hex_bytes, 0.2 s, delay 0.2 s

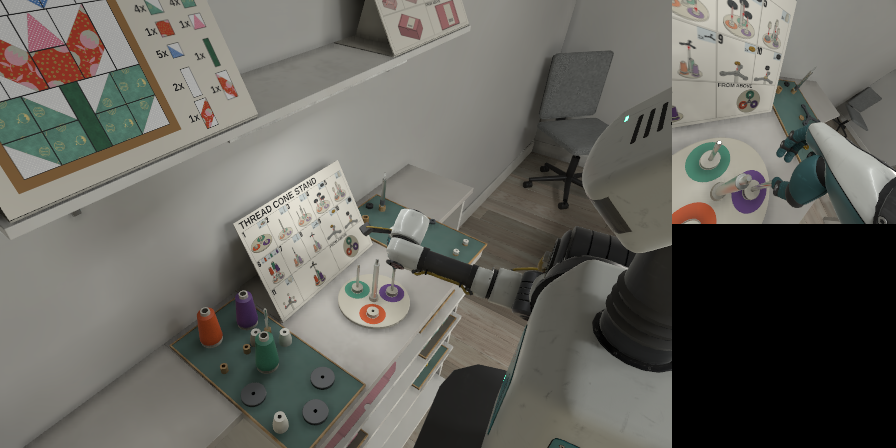R 167 819 914, 0 100 0, 5 0 100, 28, tips 13 26 124, 24 69 125, 7 70 126, -10 40 66, -21 40 60. Base. Camera 941, 1 61 80, 100 -1 0

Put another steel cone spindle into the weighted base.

8C189371C800800800BE78038157FB7F37F38008008008008008007ED7FF8007F2800800800
